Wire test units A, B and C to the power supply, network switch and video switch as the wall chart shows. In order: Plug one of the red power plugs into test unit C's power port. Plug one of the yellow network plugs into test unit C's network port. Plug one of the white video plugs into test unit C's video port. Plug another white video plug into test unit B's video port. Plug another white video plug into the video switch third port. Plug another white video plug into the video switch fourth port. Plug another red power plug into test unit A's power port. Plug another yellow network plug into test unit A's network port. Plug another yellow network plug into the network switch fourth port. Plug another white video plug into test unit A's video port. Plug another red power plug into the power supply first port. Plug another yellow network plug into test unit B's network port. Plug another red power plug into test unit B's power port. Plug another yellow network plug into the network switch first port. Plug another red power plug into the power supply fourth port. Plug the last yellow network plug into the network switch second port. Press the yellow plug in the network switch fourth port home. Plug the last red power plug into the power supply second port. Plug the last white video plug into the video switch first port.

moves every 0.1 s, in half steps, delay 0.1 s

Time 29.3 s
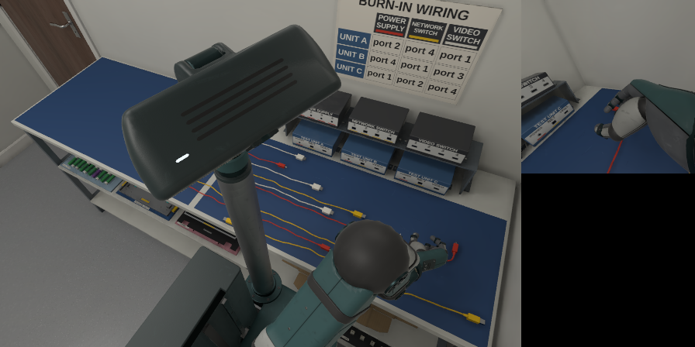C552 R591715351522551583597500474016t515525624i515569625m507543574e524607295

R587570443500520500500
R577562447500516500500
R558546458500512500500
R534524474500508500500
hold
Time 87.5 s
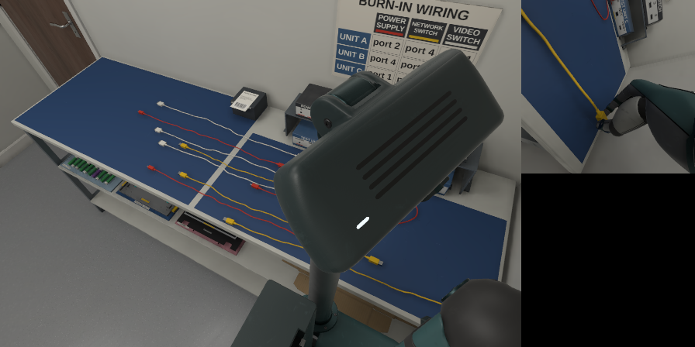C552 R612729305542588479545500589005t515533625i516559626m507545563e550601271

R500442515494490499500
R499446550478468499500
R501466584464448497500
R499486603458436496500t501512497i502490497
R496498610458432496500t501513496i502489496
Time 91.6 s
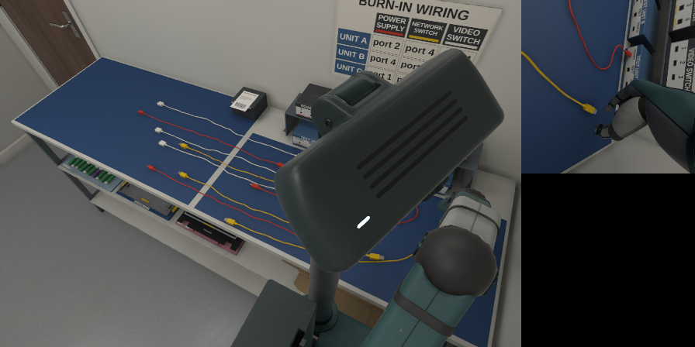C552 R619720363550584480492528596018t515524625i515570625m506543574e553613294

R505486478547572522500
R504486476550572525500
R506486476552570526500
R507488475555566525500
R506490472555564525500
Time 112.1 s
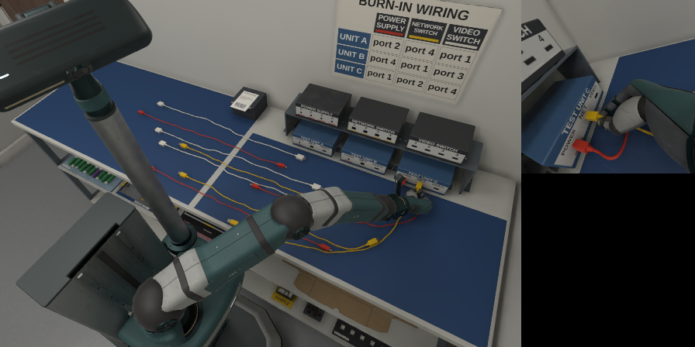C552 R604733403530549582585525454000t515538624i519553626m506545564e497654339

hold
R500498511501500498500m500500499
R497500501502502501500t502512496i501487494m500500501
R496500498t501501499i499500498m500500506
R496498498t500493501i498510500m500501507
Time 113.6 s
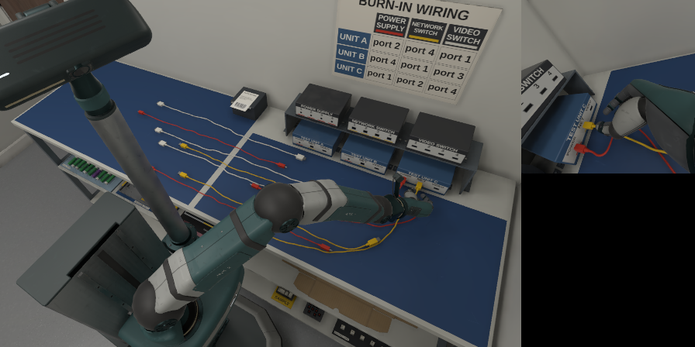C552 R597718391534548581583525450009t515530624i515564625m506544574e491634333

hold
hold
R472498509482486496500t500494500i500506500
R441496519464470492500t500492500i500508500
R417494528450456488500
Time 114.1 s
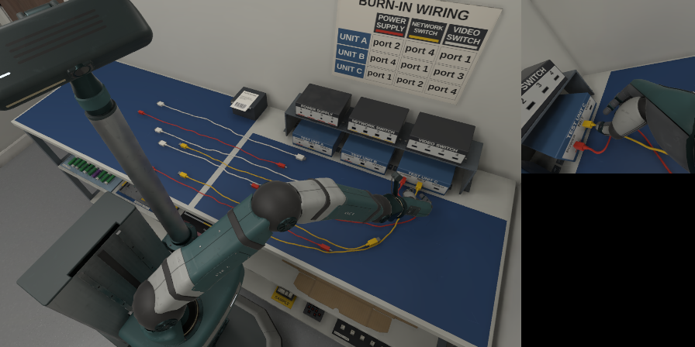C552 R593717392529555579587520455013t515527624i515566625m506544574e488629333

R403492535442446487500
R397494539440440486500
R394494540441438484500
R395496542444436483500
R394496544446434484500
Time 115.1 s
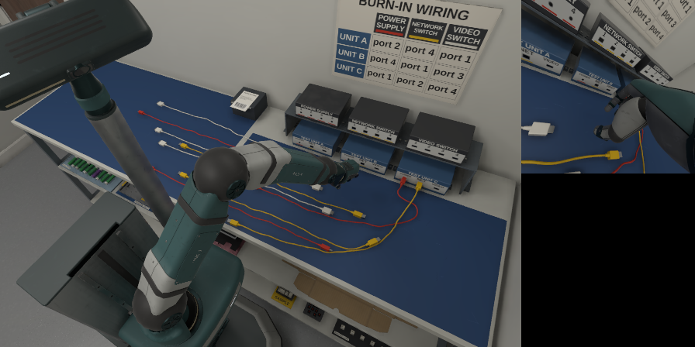C552 R541717407504600509579491561021t515522624i515572625m506544574e466611339

R438518525476458491500
R467514516488478497500
hold
R495500502500500500500
hold
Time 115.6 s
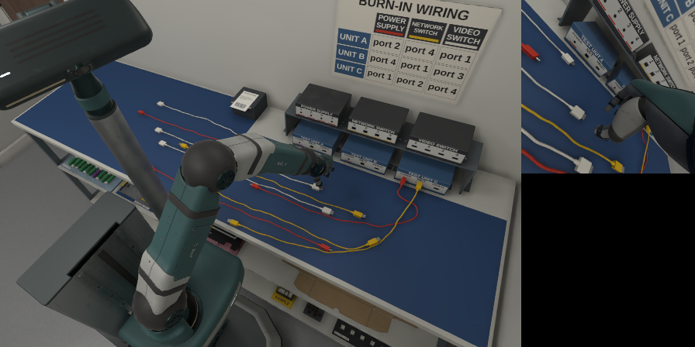C552 R527720412512599492555500584021t515522624i515572625m506544574e461610342

R497504503500500500500
R487524514500496500500
R476548524498492499500
R472556527499490497500
R477554522501492498500
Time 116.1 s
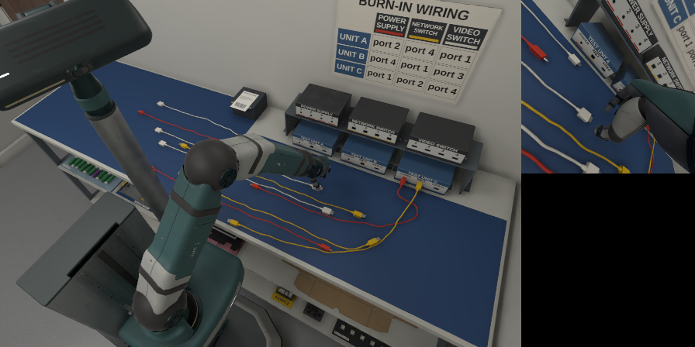C552 R525725414513599492552500585021t515522624i515572625m506544574e462613345

R486544511
R494534504
R497518501
hold
hold
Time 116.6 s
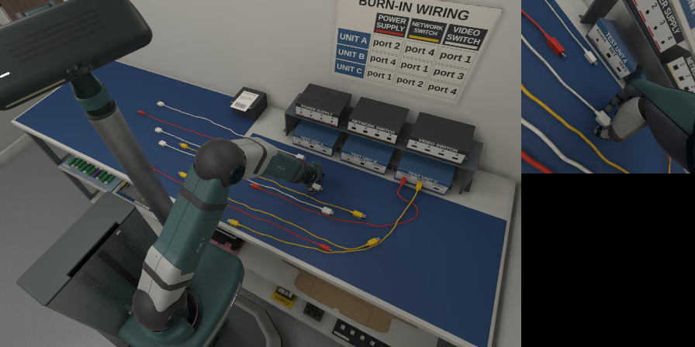C552 R522735417514599493549499587021t514522624i515571625m506544574e465618350

Rt501505500i500496500
hold
Ri500495500
Rt501506500i500494500
Ri500494500
Rt501505500i501493500
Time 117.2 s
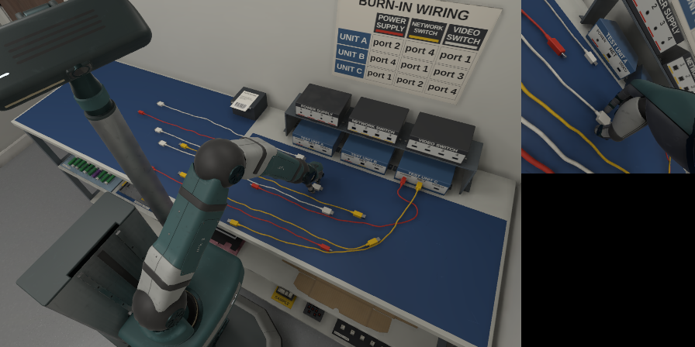C552 R521735418514599493549499587017t514524625i515568626m506544574e464618350

Rt501506500i501492500
Rt501507499i501492499
Rt500506500i501491499
Rt500505500i501490499
Rt500500499i501494499
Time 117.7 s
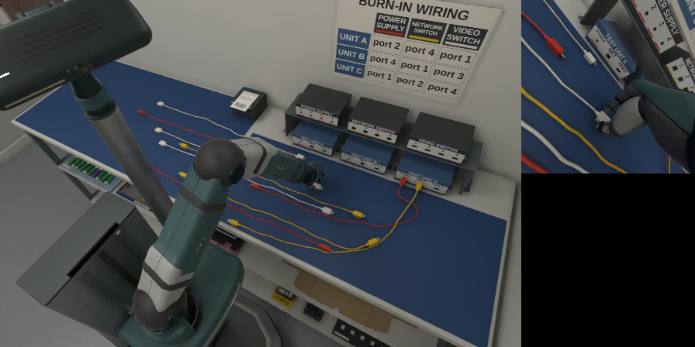C552 R522735418514599494549499587009t515531625i515564627m506544574e464618350

Rt501506498i502489496m500500499
Rt502512496i503483494m500500497
Rt502515495i504480493
Ri503482494m500500497
Rm500500497
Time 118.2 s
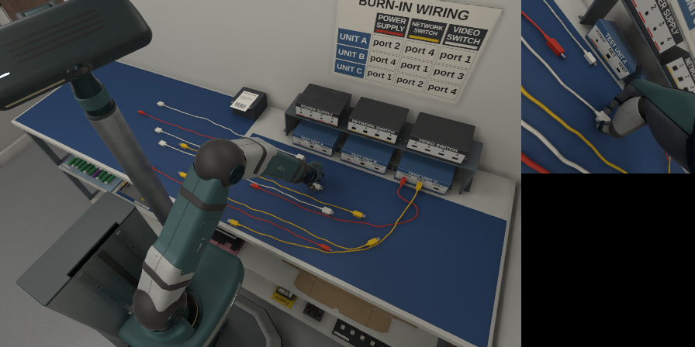C552 R522735418514599494549499587006t515532624i516562626m507544571e464618350

R497502497m500500497
R499480497m500500497
R499460497
R499466497t501510497i502488496m500500497
Rt500506499i501492498m500500497
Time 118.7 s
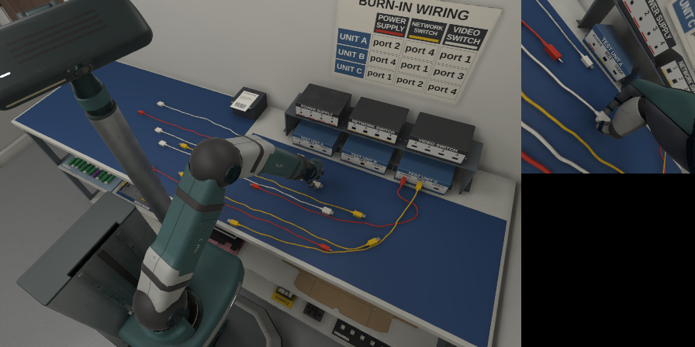C552 R521730418514599493549499587007t515531624i515561626m507544567e463615348

R502498501t500507499m500500497
Rt501508498m500501498
hold
hold
R501466498498498499500
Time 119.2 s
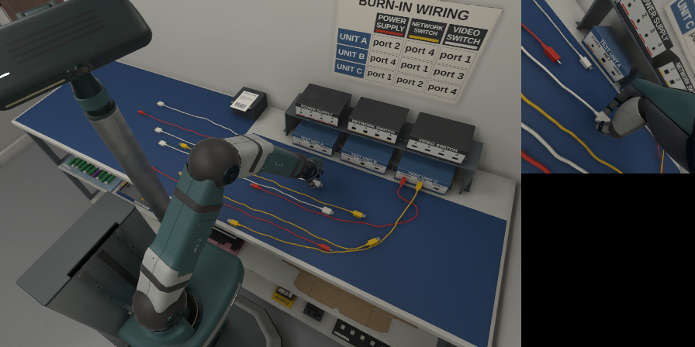C552 R521729417514599493549500587008t515530624i515562626m507545564e462614347

R501436494494494499500
R497440468475472493500
R496464441455448488500
R496484428448434489500i502491497
R496496421446426493500t501510498i502489497
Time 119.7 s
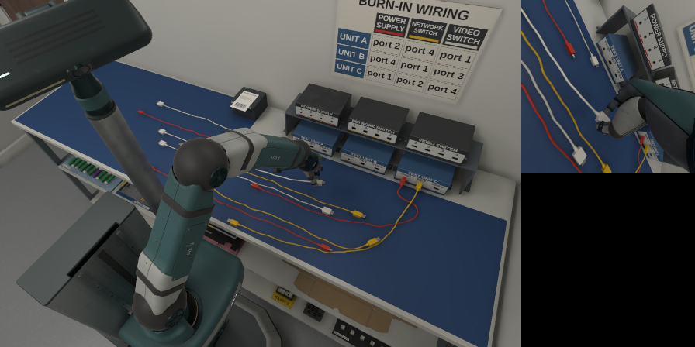C552 R521718408525594476524518595008t516530624i515562626m507545564e458608342

R497502415446422498500t501512497i502488496m500500499
R499504411450420504500t501514496i502486496
R498504407455418508500t501515496i502485495
R499502405458416514500t501516495i502483494
R501502402462416520500
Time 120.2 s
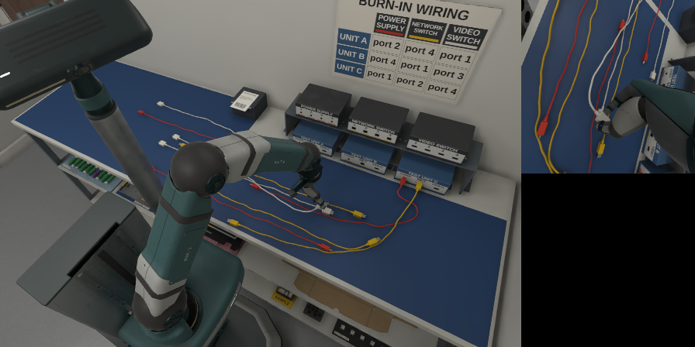C552 R521717384550579464457558570008t516531624i515561626m507545563e459606337

R502502398469416525500
R501502395474416532500
R501508402482422536500
R504540438491442529500
R505568480495464520500
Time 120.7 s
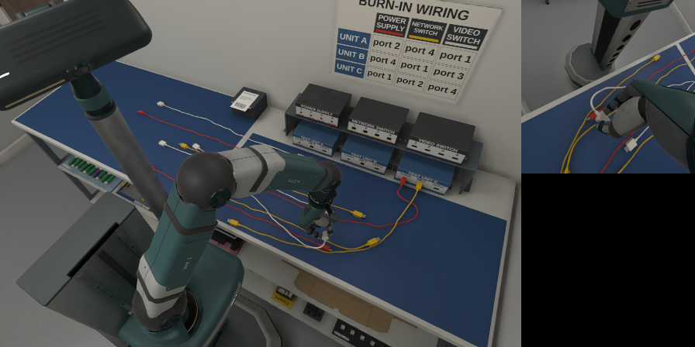C552 R522719359549586485413550505007t516531624i515561626m507545563e463605330

R506556529498480510500
R511528562499486502500t501511497i502488496
R512510571500488500500t500509497i501490497
R514506570500488500500t501511497i502488497
R516506571500490500500t501513496i502487496
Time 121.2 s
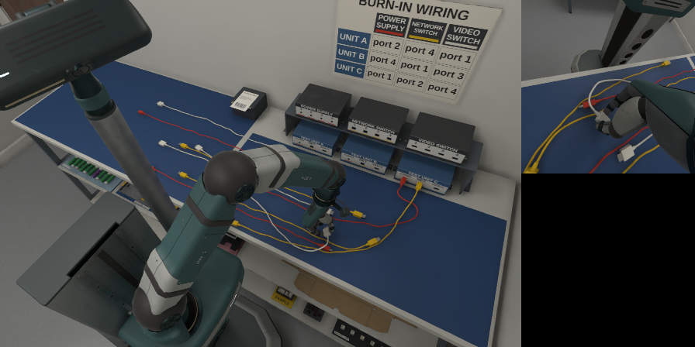C552 R525730372545589493411544486008t516530624i515561626m507545563e472616340

R516506571501490498500t501515496i503485495
R516506571501490498500t501517495i503483494
R517506569500490500500
R517506569500490500500i502484494
R516506571501492498500t501516495
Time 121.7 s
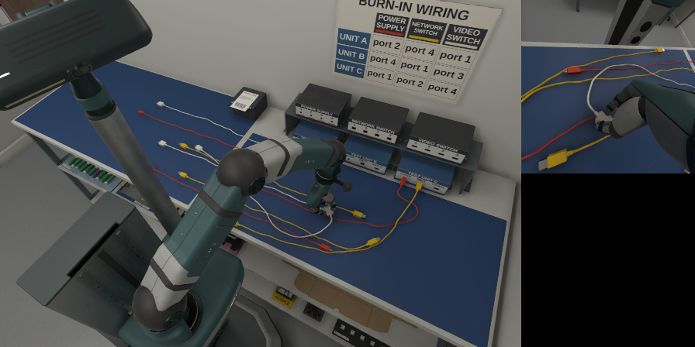C552 R529731390545589496412543479008t515531624i516561626m507545563e474625349

R516506571501492498500
R515508568501492498500
R514508561501492498500
R510506551501494498500
R506504529t501513496i502487496
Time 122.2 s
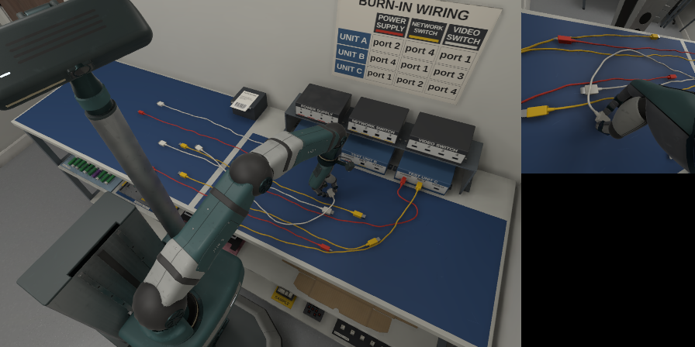C552 R533733409545589500414544473008t515531624i515561626m507545563e476640359

Rt501512497i502488497
Rt501508498i501493498
hold
hold
Rm500500501
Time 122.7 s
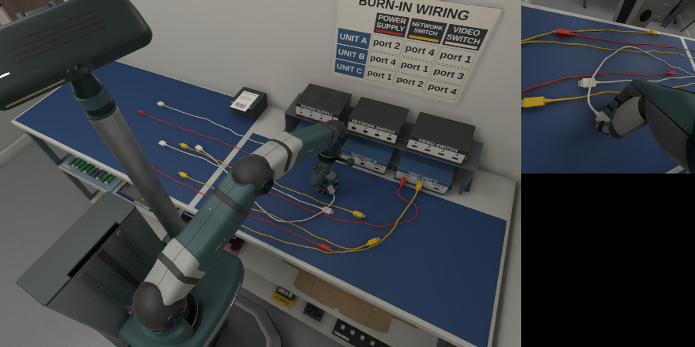C552 R534733411546589500415544473008t515531624i515562626m507545563e477644361

Rt500504499i500496499
Rt500499500i500499500m500500499
Rt500498500i500502500m500500499
Rt500496500i500504500
Rt500490500i500512499m500500502
Rt500491500i500510499m500497504
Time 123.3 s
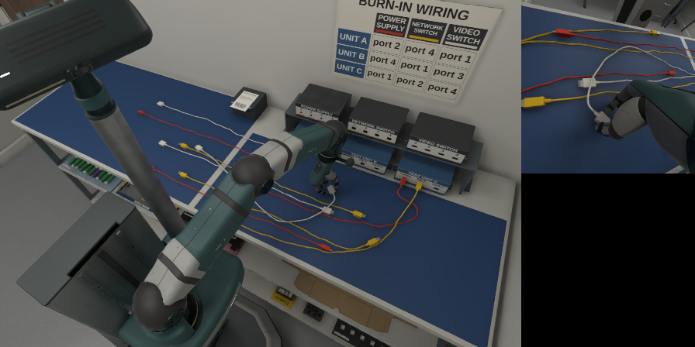C552 R534733411546589500415544473013t515527624i515565626m507545562e477644361

Rt500496500i500506499m499500507
Rm499500506
R498486499500500500500m500500506
R495458498i500503501
R493448497503520493500i500500501m500499503
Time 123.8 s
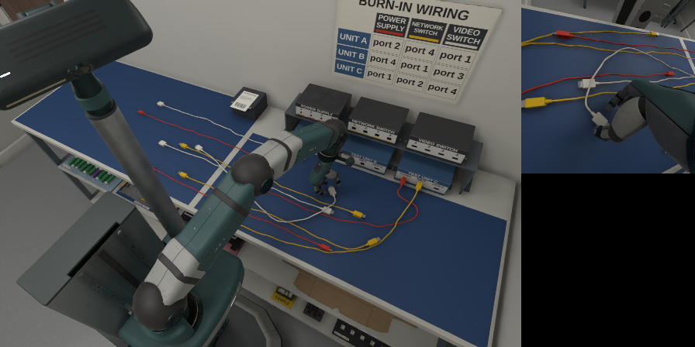C552 R533729411546589500415544473022t515521624i515573625m506543572e476641360

R494462495507552479500i500499500m500500502
R496482494514576474500
R497496492519586473500
R499502493522590477500
R501504494525590483500
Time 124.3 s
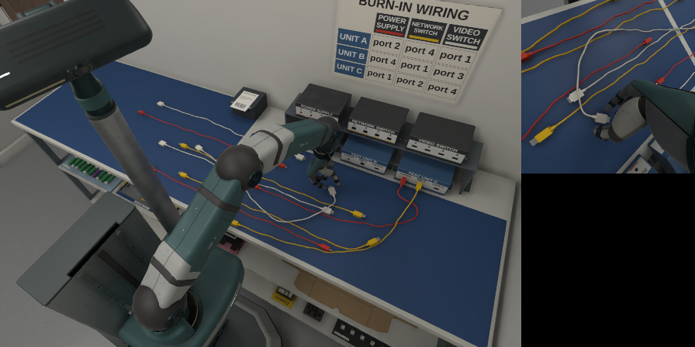C552 R533724409556580479426560529022t515521624i515573625m506543574e472630356

R503504493528588486500
R504502491532588488500
R502502490535588492500
R502502490537586495500
R503502488540584499500
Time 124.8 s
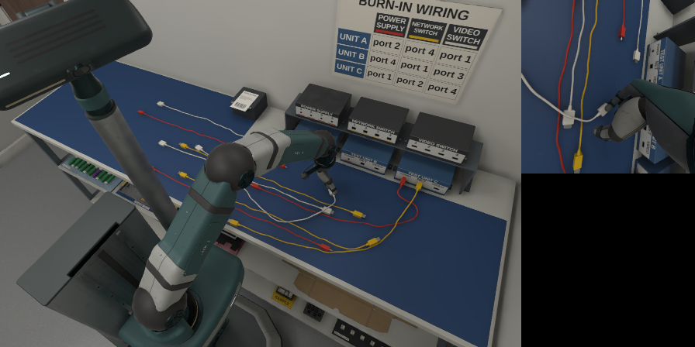C552 R533725406534585461492544589022t515521624i515573625m506543574e469619348

R504502486544582500500
R503502484548582502500
R504502482550580505500
R502502481553578509500
R503504479557574510500
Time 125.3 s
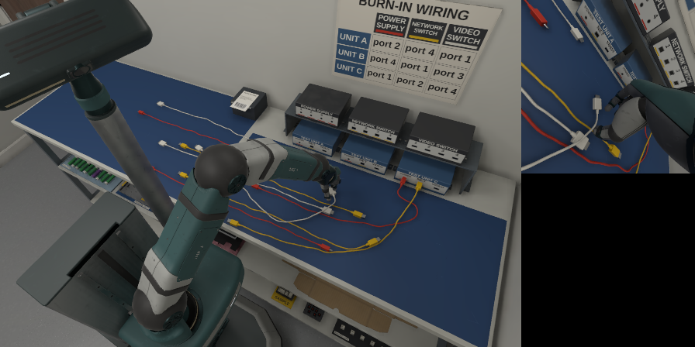C552 R533726402508599488561505579022t515521624i515573625m506543574e466612340

R501506478560572512500
R502506477562568513500
R502508477566564515500
R500510476570562516500
R498512475573558518500
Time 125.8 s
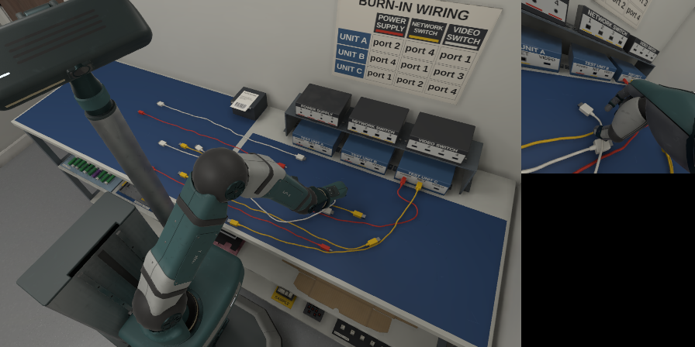C552 R533728399504592539595484528022t515521624i515573625m506543574e467611337

R497514477575552519500
R498514481571544517500
R499514484561534517500
R500510489541520512500
R500506496518508504500
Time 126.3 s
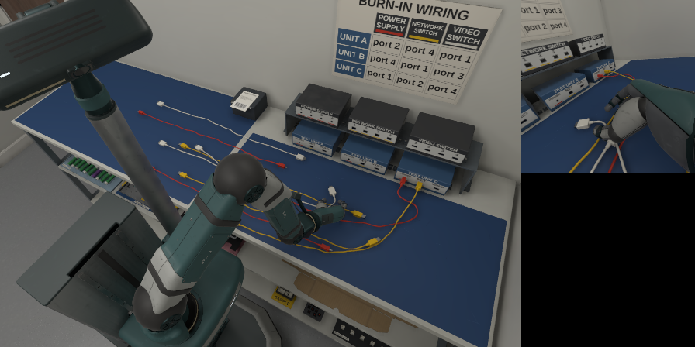C552 R533729395517554582598499480022t515521624i515573625m506543574e474619340

hold
R500500500
hold
R500482500
R497450501
R476432515500494500500
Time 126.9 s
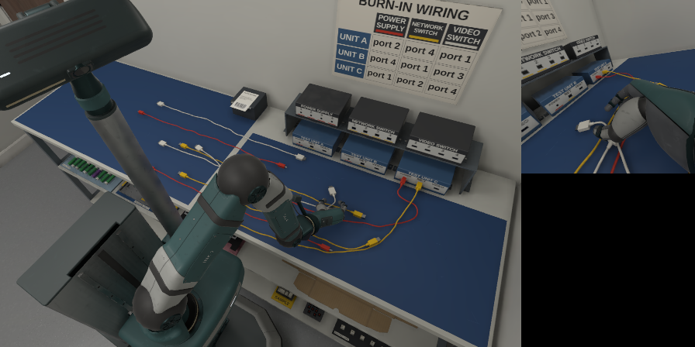C552 R533728395518551584598501479022t515521624i515573625m506543574e475620341

R440438541500486500500
R415452562500478500500
R402466570500476500500
R409476564500476500500
R426482552500480500500
